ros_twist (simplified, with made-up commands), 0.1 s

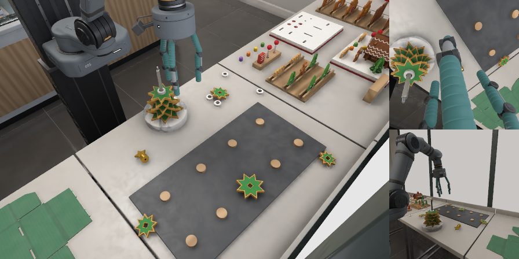R 594 69 241, 15 -9 -99, 99 9 14, 85. Base. Camera 1048 -294 725, -48 42 -77, 69 72 -3

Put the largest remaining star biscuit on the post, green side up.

twist: {linear: {x: 0.197, y: -0.015, z: -0.113}, angular: {x: -0.17, y: -0.19, z: 0.55}}
gripper: {position: 0.085}
cmd_vel: {linear: {x: 0.000, y: 0.000}, angular: {z: 0.00}}
